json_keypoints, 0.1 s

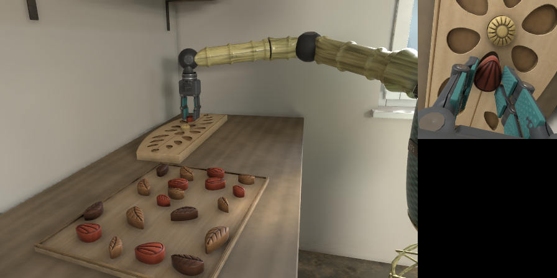R 887 -494 75, 0 0 -100, 100 -5 0, 36. Base. Camera 465 766 362, 25 -92 -29, -97 -26 -2
{"arm": {"points": [886.7, -494.8, 194.9, 858.9, -493.0, 74.8, 915.1, -495.6, 74.9]}, "base": [0.0, 0.0, 0.000]}

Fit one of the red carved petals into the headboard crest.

{"arm": {"points": [888.0, -493.7, 181.3, 865.0, -492.2, 61.3, 911.4, -494.3, 61.4]}}
